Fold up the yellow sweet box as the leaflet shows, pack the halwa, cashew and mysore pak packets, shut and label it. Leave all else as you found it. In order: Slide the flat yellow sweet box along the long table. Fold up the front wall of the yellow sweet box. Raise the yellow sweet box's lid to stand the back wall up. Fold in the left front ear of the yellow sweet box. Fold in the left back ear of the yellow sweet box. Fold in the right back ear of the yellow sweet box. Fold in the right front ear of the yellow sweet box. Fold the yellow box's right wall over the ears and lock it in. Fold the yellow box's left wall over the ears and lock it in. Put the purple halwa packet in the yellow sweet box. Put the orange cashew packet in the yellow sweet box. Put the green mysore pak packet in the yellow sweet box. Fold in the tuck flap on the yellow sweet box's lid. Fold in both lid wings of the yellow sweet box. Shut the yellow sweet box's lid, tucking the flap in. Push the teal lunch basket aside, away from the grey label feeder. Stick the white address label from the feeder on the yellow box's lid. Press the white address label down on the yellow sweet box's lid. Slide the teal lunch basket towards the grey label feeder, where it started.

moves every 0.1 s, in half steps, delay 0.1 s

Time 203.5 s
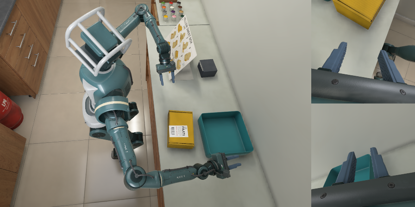C560 R620725300596516524519527406028e495704276 L533736417519582446404504472060e491684515

R553490488457520509500e550496523
R547500496455514516500e548500527
R541506504455510521500e549496531
R531504505454510527500e548492533
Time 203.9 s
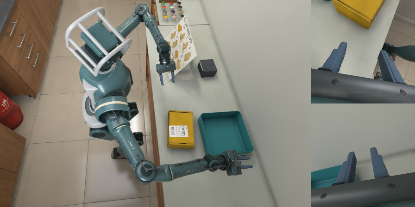C560 R631724298596527505506497400028e506703282 L533736417519582446404504472060e491684515

R517496493457516533500e542486532
R500486473461522535500e537480529
R488474462466526531500e527478524
R483474469473528530500e531480529
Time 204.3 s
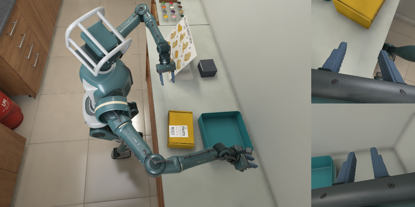C560 R634723295587547482498467406028e514699288 L533736417519582446404504472060e491684515

R490494495491522532500e543494539
R502526530511512533500e548512548
R506556549525504534500e548522551
R501568558529500533500e544526549
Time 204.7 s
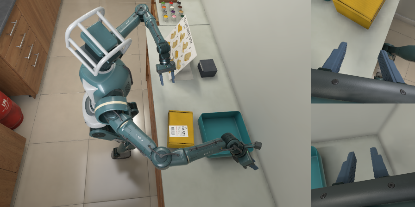C560 R633724297571565471495464407028e523700298 L533736417519582446404504472060e491683515

R493570562529496530500e534528542
R491568562528494529500e527528540 Le500504500
R488562559525494526500e523526535 Le499494499
R485556553523494523500e517524531
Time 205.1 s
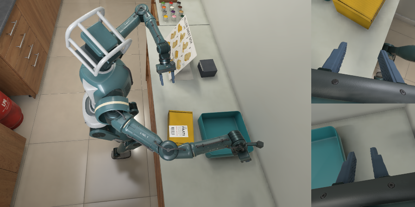C560 R632738309554583489504484401028e529706307 L533736417519582446404504472060e491683515

R485546546520494520500e511518525
R487536536516496515500e509514519
R492524524511496509500e506514513
R495514512507498505500e505506506
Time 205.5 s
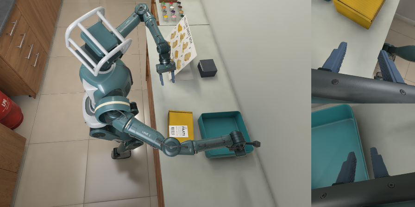C560 R629747318543590502509498400028e531710311 L533736417519582446404504472060e491683514

hold
hold
L500500500
hold
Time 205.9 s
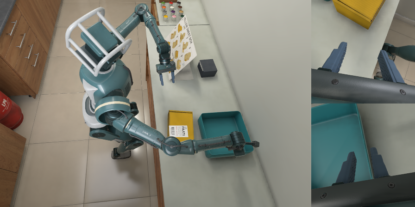C560 R628748319542591504510500400028e531710311 L533736417519582446404504472060e491683514

R503508500
R507528502
R511548503
R511558503
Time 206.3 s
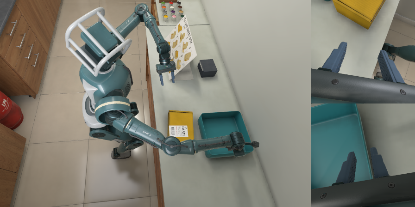C560 R629752319542591504510500400028e532712313 L533736417519582446404504472060e491683514

R507560502
R504558502
R501552510
R497532530
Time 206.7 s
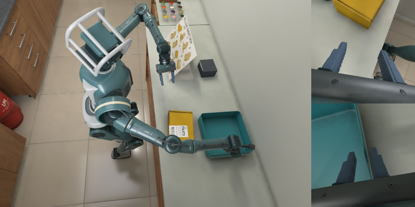C560 R631765320542591504510500400028e533717316 L533736417519582446404504472060e491683514

R495514555
R493504573497500500500
R492500587
R493500592
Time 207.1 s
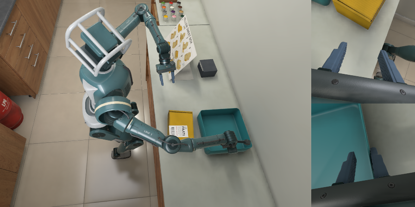C560 R630768332542591503510499400028e533720317 L533736417519582446404504472060e491683514

R492500590
R492500590e510498529
R492500590
R493498592
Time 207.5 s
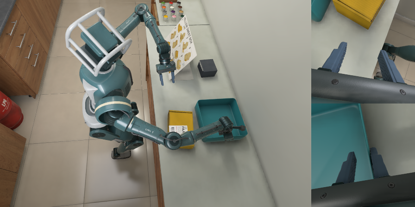C560 R628768352542591503510499400028e535720324 L533736417519582446404504472060e491683514

R492500590
R492500590
R492500590
R492500590
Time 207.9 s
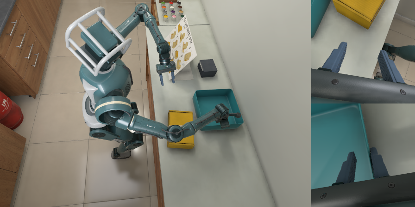C560 R626768371542591504510500400028e538720334 L533736417519582446404504472060e491683514

R491500586
R493500576
R495500563
R496500549
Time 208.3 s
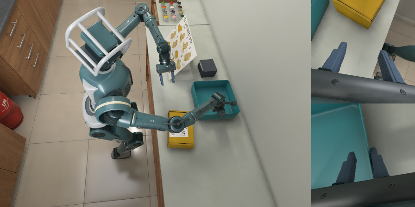C560 R624768388542591504510500400028e539720346 L533736417519582446404504472060e491683514

R496500538
R497498521
hold
hold
